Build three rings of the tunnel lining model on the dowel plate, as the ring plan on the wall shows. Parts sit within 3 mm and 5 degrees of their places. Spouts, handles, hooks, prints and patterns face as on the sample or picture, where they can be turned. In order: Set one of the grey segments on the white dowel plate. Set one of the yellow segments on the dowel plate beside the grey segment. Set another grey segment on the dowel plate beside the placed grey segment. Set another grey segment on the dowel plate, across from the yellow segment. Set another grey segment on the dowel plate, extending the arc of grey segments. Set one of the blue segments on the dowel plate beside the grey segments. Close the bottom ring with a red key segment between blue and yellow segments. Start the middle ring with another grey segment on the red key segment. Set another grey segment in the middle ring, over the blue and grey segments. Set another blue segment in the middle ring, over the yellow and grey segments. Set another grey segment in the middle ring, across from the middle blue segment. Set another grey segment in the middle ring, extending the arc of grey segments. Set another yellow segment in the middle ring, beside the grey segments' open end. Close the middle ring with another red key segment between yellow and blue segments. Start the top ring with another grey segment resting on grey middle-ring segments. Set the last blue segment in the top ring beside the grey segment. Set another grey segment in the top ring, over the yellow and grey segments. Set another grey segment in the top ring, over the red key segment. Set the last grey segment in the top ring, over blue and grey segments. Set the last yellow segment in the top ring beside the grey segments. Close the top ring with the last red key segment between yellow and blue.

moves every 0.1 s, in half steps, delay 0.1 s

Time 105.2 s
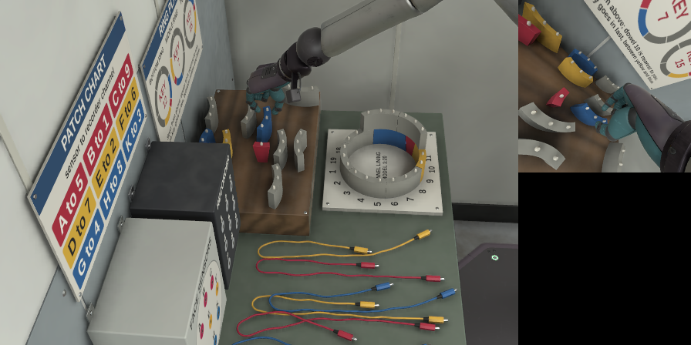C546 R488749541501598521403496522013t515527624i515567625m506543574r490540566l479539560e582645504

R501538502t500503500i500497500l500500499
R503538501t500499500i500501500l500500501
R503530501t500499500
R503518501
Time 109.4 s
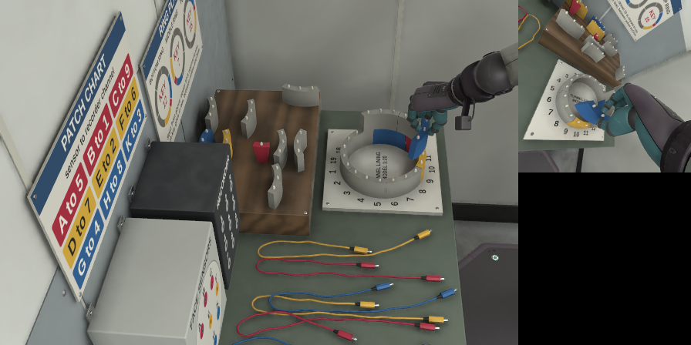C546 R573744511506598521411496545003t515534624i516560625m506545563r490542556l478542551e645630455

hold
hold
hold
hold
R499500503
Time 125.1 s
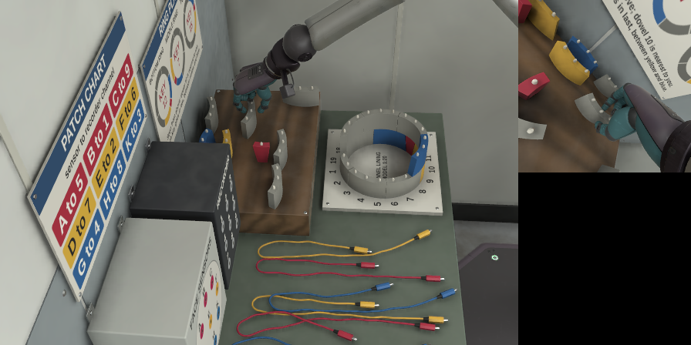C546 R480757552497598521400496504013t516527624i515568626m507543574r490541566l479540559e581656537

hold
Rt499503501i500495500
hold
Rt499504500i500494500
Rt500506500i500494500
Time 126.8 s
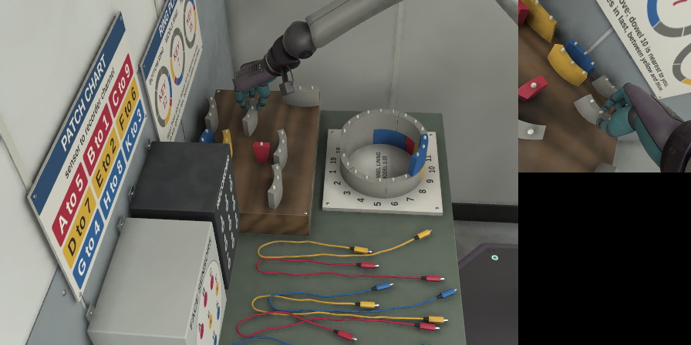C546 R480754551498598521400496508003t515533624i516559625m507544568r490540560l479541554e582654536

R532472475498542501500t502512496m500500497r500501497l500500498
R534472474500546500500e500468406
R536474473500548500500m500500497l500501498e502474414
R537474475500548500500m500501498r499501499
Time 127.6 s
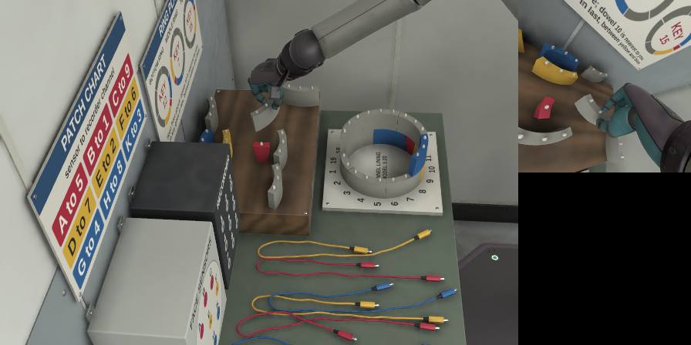C546 R491746543508598518417496555004t515533624i516559625m507545563r490542556l478542551e583644510

R537482475500548500500
R537482475500548500500
R537484475500548500500
R537484475498548501500
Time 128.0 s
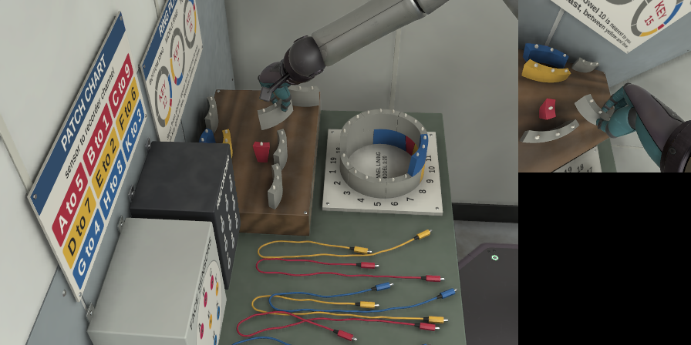C546 R497744538512598515435496576004t515533624i516559625m507545563r490543556l478542551e584643502

R537484475500548500500
R537486475500548500500
R537488475500548500500
R537488477500548500500
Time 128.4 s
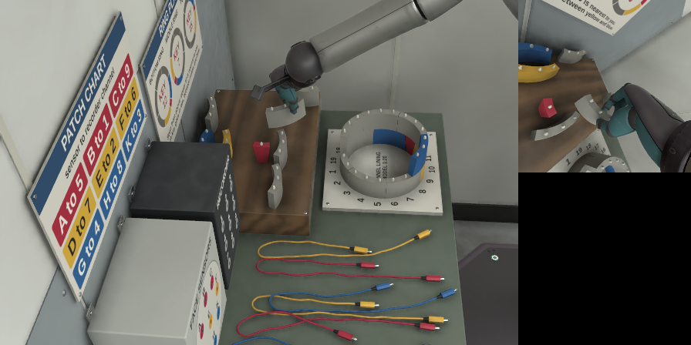C546 R503742534515598511458496591004t515533624i516559625m507545563r490543556l478542551e584644496

R537488477498548501500
R537490477498548501500
R537492475500548500500
R537494475500548500500
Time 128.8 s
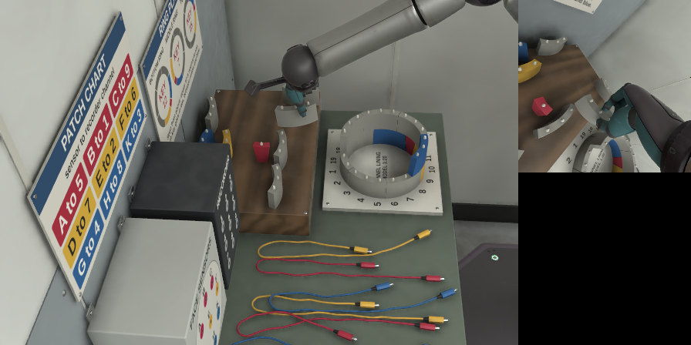C546 R509740529517598506485496599004t515533624i516559625m507545563r490543556l478542551e584645493

R537494477500550500500e491512496
R537494477500548500500
R537494477500548500500
R537496477500548500500
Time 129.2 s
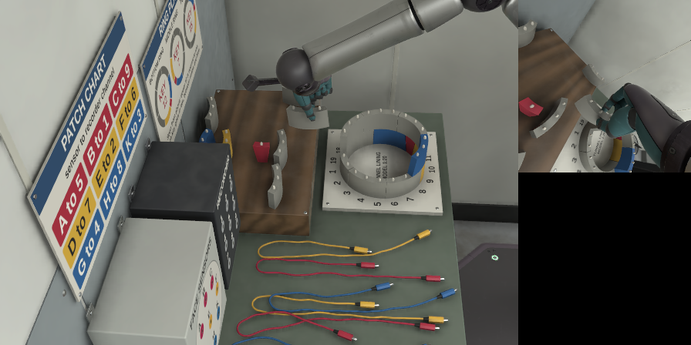C546 R515739525518598502513496599004t515533624i516559625m507545563r490543556l478542551e583646491

R537496477500548500500
R539498476500548500500
R537498477500548500500
R537500477500548500500
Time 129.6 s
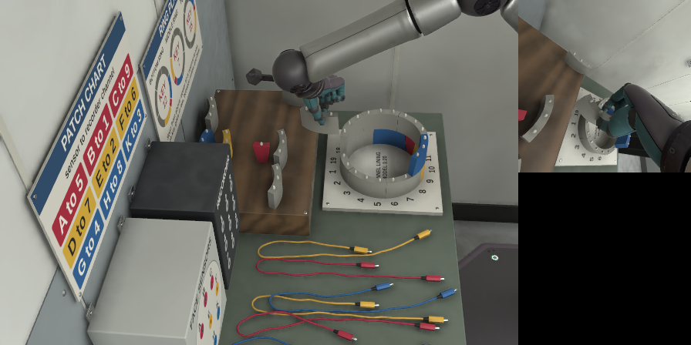C546 R520739521517598497539496592004t515533624i516559625m507545563r490543556l478542551e582648490

R537500477500548500500
R539502476500548500500
R539502476501548502500
R539504476501548502500
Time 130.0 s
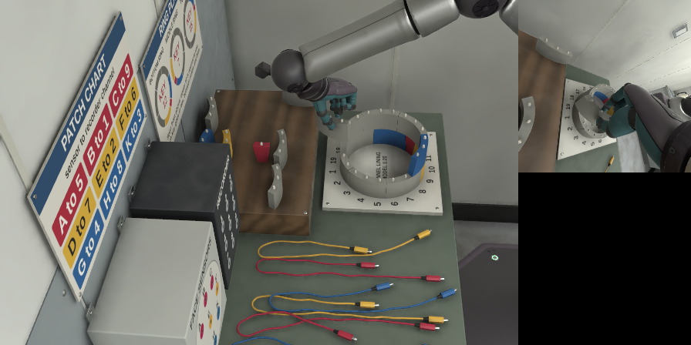C546 R526739516515599493563496578004t515533624i516559625m507545563r490543556l478542551e581648490

R537504477498548501500
R536504478498546501500
R533508481500542500500
R526518485500532500500
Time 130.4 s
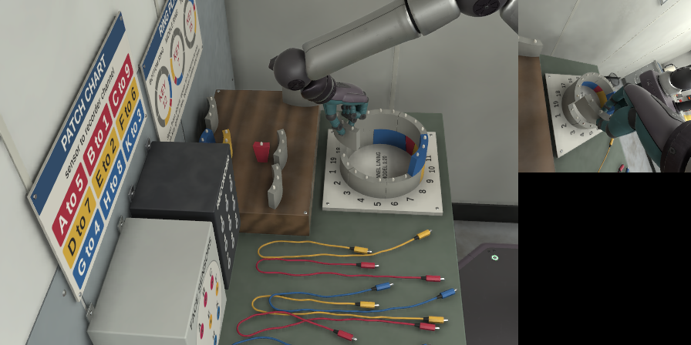C546 R532741512512599489581497558004t515533624i516559625m507545563r490543556l478542551e582648490

R518528491500520500500
R510528497
R504522500
hold
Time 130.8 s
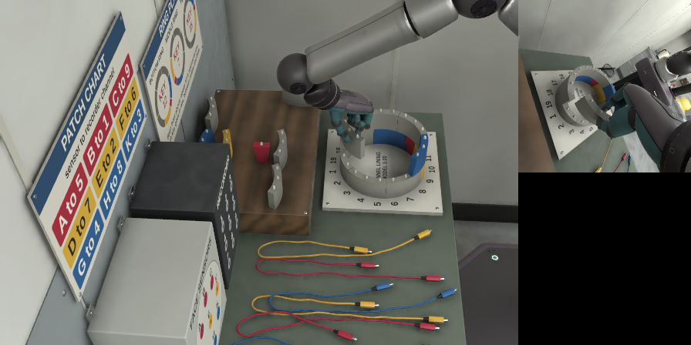C546 R534745510511599488587496548003t515533624i516559625m507545563r490543556l478542551e581649490

hold
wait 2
R504496503503500501500
R504494503505500502500
R505498502511500504500
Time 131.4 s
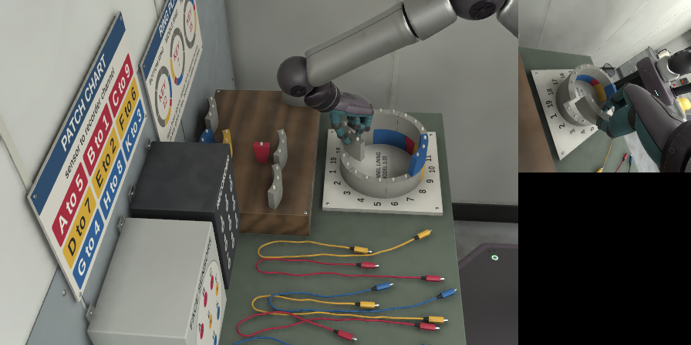C546 R534746510511599488588496548003t515533624i516559625m507545563r490543556l478542551e581649490

R504506503513500504500
R503528505511500504500
R502546508
R500556509e478530505
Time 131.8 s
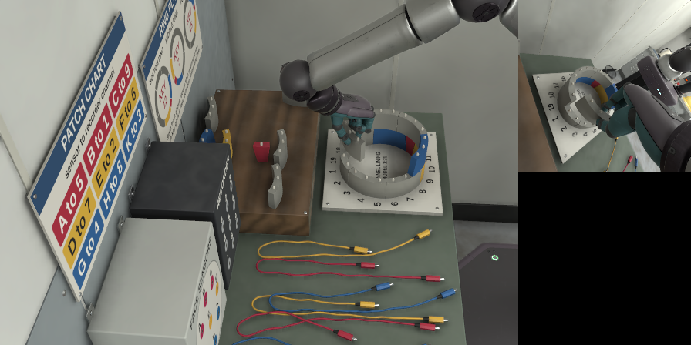C546 R535747510509599494588495548003t515533624i516559625m507545563r490543556l478542551e581650488

R500552509
R501544506
R502534504
R501528502
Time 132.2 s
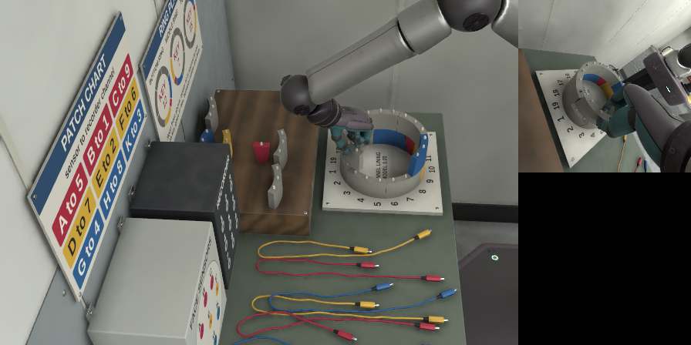C546 R534756512509600495588495548003t515533624i516559625m507545563r490543556l478542551e578654489

R501524502
R501520502
R503518501
R502516499
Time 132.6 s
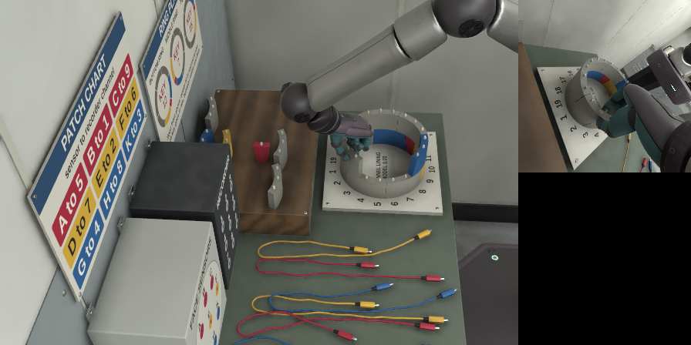C546 R534760512509600495588495548003t515533624i516559625m507545563r490543556l478542551e576656488

hold
hold
hold
hold
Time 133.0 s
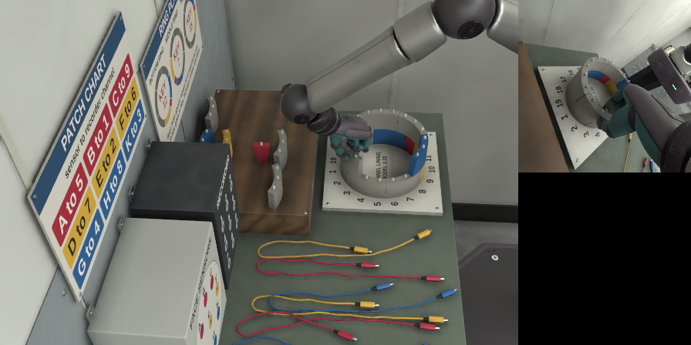C546 R534761512508600495588495548003t515534623i516560625m507545563r490543556l478542551e576657488

R503506501t501507498i501491497
R503504501t500502499i500497499
R504502500t500499500i500501500
R504500500t500497500i500503500
R504488500t500495500i500504500
R503472501
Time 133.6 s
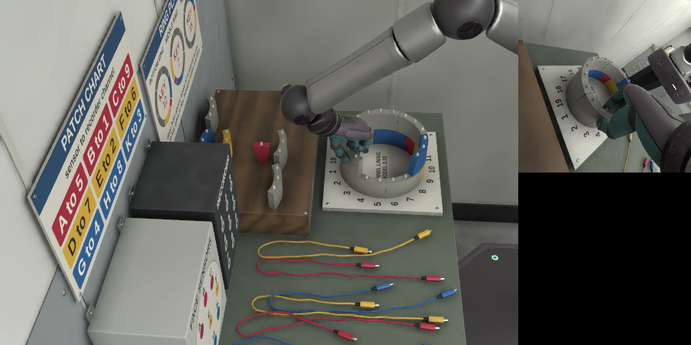C546 R534761512508600495588495548007t515532623i516562625m507545563r490543556l478542551e576657488

R496446502501494502500t500498500i499503500m500500502r500499502l500499501
R489430501501488502500t500498501m500499506r500499504l500499503
R476438496504476503500i500502500m500500505l500498506
R463458494504464503500m500500503r500499506
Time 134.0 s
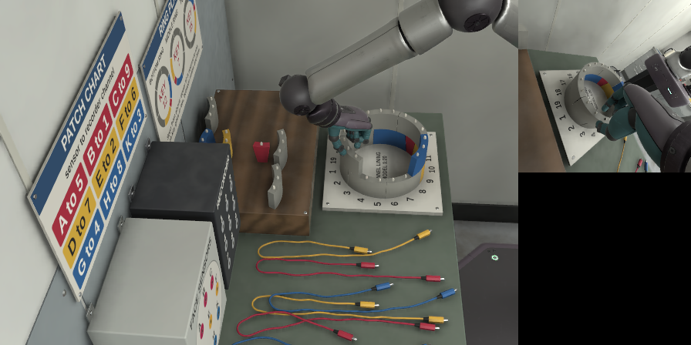C546 R533753511508600496586495551012t515528624i515566625m507544567r490541559l478540553e578653488

R453480492504454504500t500499500m499500502l500500502
R450490494504452504500m499500502r500500503l501500502
R449494492504450504500r500500502
R449496492504450504500m500500502r500500502
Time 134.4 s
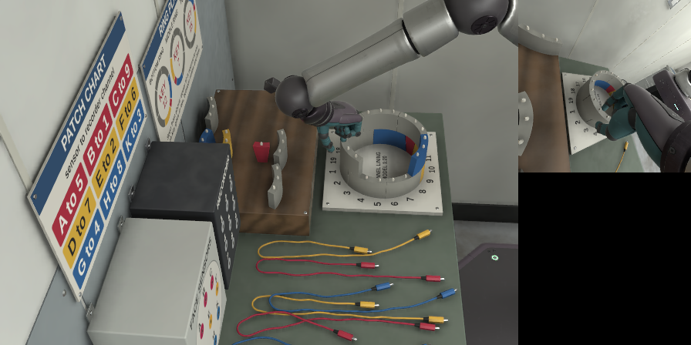C546 R525749510506600500571495571014t514527624i515567625m506544570r490541563l478540557e580653485

R449496492505450506500m500500502l500500502
R449496492504450507500m500500502r500500502
R450494494504450507500m500500502
R450494494502450508500m500500502
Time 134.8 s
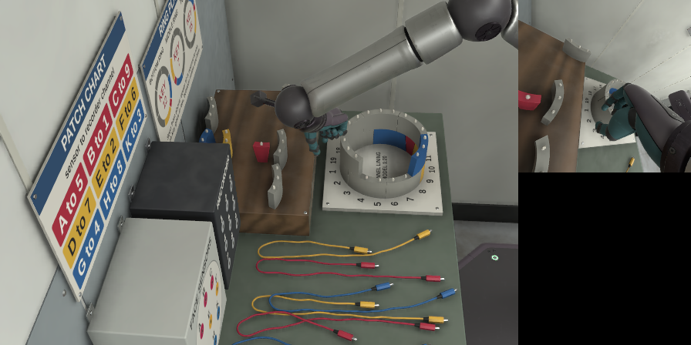C546 R517749509504600503551495586014t514527624i515567625m506544571r490541565l479539559e580654481

R450494494502450508500m500500502
R450494494502450508500e506492499
R450494494501450506500m500500501
R450494494501450506500
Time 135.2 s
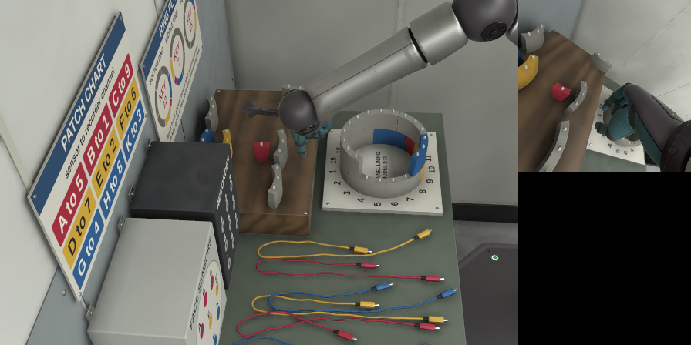C546 R507748508498600505521496598013t514527624i515567625m506543574r490541566l478539559e581653480

R450494494499450507500
R450494494500450509500
R450496494499450507500
R451496496499450507500
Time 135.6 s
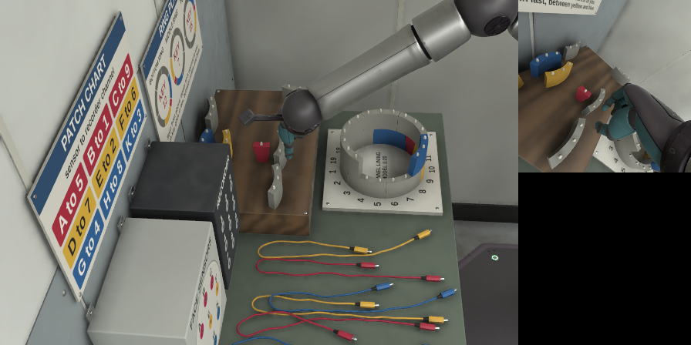C546 R498747506493600503493496600013t514527624i515567625m506543574r490541566l478539559e582651481

R450494494497450508500
R451494496497450508500
R450494494497450508500
R449494497496450506500
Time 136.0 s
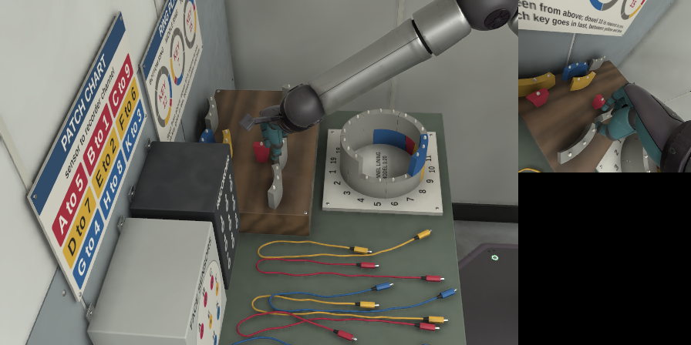C546 R490747505489599500465496594013t514527624i515567625m506543574r490541566l478539559e583649483

R449494497496450506500
R448494495496450506500
R449494497496450506500
R449494497495450507500
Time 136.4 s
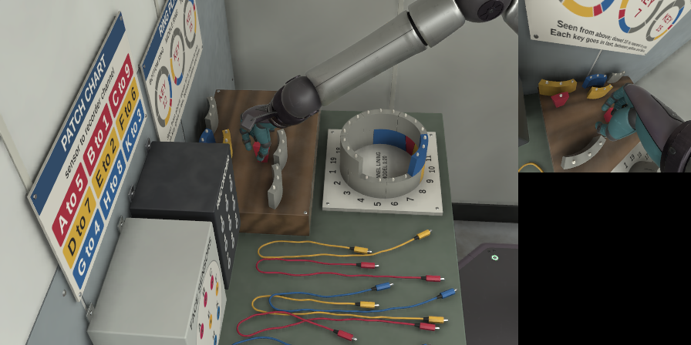C546 R481746504487599495440496580013t514527624i515567625m506543574r490541566l478539559e582649488

R449494497494450505500
R449494497494450505500
R448494495494452505500
R448494495494452505500
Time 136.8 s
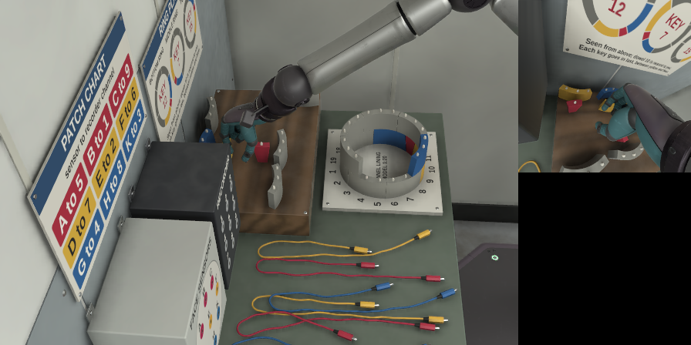C546 R472746503487598488420497560013t514527624i515567625m506543574r490541566l478539559e579650498

R448494495493450504500
R447494497493450504500
R445492498493450504500
R447492497493450504500
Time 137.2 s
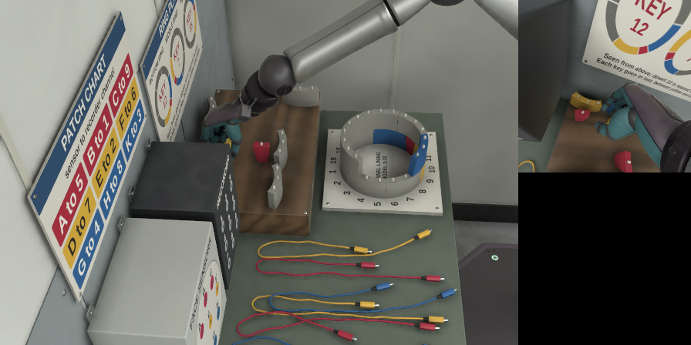C546 R463745501490598481406497535013t514527624i515567625m506543574r490541566l478539559e575656513

R449492497493452504500
R455498500492456502500
R465512502494468501500
R479526504496478502500
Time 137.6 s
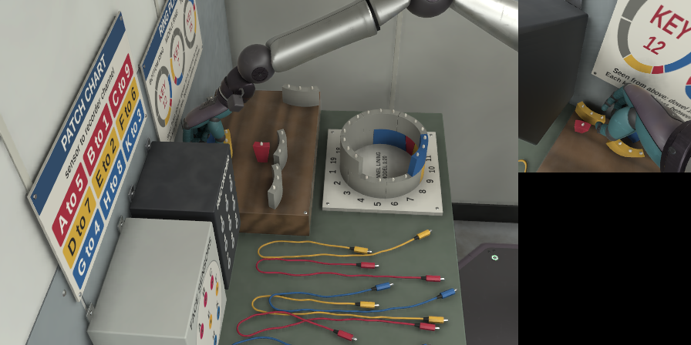C546 R454745500495597475400497509013t514527624i515567625m506543574r490541566l478539559e570670526

R492528502
R498520501
R500510500
hold
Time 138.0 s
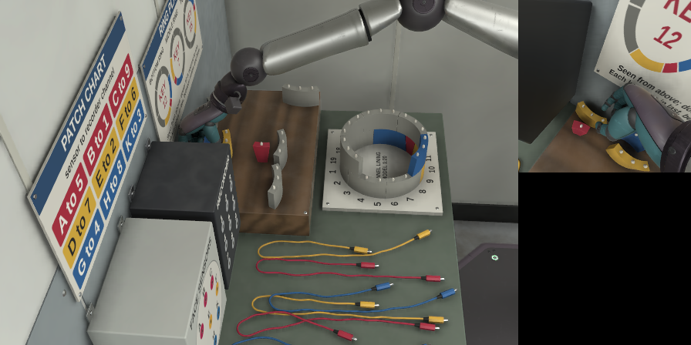C546 R452749500496597474400496502013t514527624i515567625m506543574r490541566l478539559e568679528

hold
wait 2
R502506499
R501514497
R501528497
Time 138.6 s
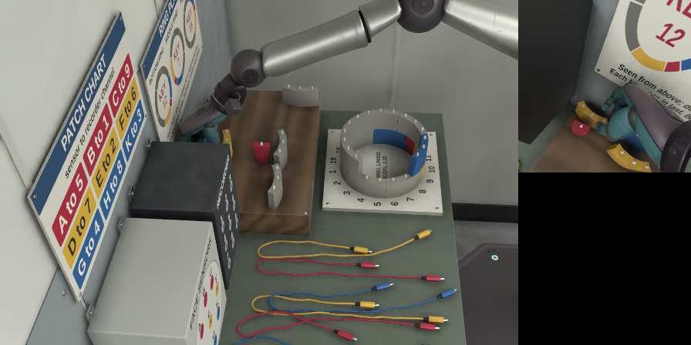C546 R452749500496597474400496502013t514527624i515567625m506543574r490541566l478539559e567680528

R502536499
R503538501
R503530501
R503516501
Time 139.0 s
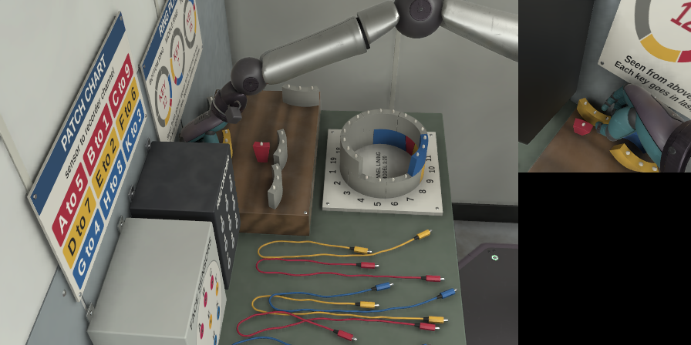C546 R452755500496597474400496503013t514527624i515567625m506543574r490541566l478539559e567683528

hold
R503502501
hold
hold
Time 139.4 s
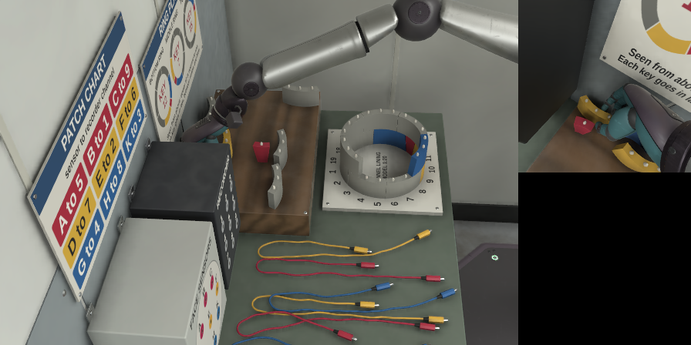C546 R452757500496597474400496502013t514527624i515567625m506543574r490541566l478539559e566684528

hold
Rt501504500i500495500
hold
Ri500495500
Rt500503500i500495500
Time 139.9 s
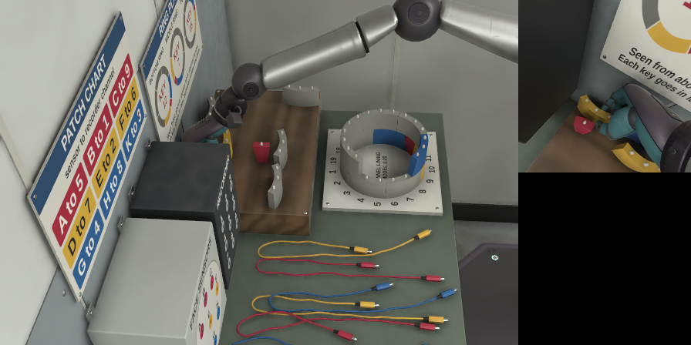C546 R452757500496597474400496502009t515529624i515564625m506543574r490541566l478539559e566684528

Rt500503500i500495500
Rt500503500i501495500
Rt500500499i500498499
Rt500504499i501494498m500500499r500500499
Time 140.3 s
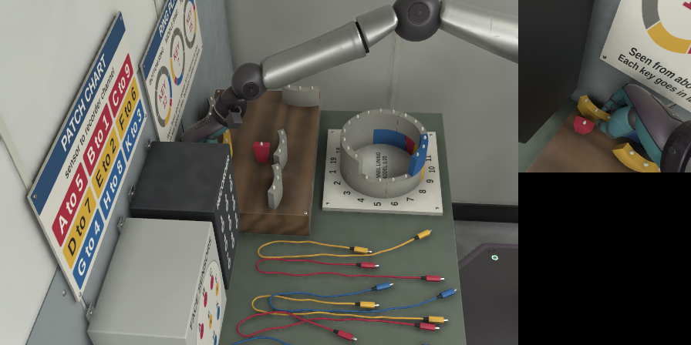C546 R452757500496597474400496503005t515532624i516560626m506543574r490541566l478539559e566684528

Rt501509497i502490496m500500497r500500497l500500497
Rt501512497i502489497l501500497
R503492501m500500497r500500497
R503482501m500500497r500500497l501501498
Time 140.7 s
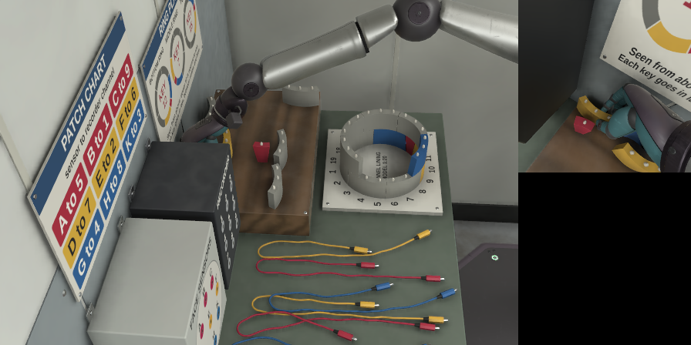C546 R452757500496597474400496503004t515532624i516558625m506544572r490541564l478539557e566684528

R503460501i501490496m500500497l501501498
R504436500500502500500m500500497r500500497l500500498e506474504
R516416501500506500500m500500497r500500497l500500498e517444507
R538410501497516499500e531406509
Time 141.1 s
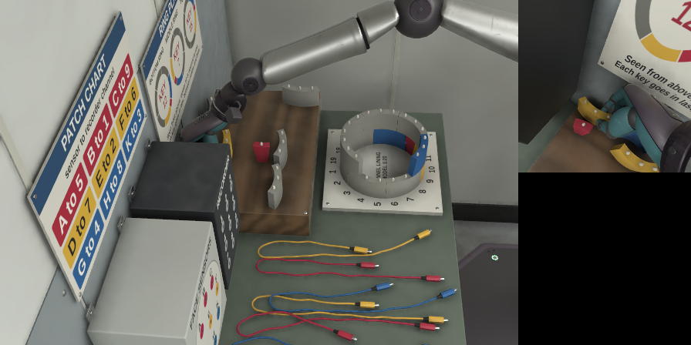C546 R452753500496597474400496503004t515532624i516559625m506544568r490541561l479540555e567682528

R565424501497526499500m500500497r500501497l500501498e548372498
R589454500497536499500e557358476
R605480499499544498500e562360446
R610496501500546500500m500501498r499501498l500501499
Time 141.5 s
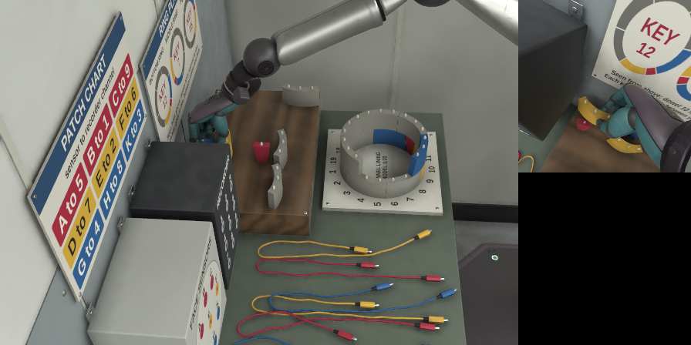C546 R460740499493596474401497515004t515532624i516559625m506544565r490541558l479541552e574663528

R611500502498548501500
R612500504498548501500
R612498504497548499500
R611496502497548499500
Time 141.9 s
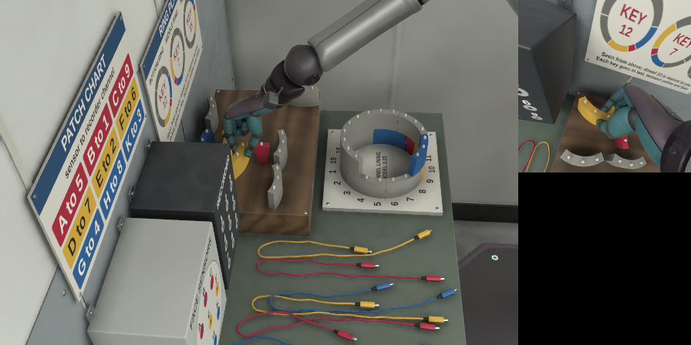C546 R477740499486596476408496540004t515532624i516559625m507545563r490542556l478542551e584643512

R611498502498548501500
R610498501498548501500
R612498500500548500500
R611498498500548500500
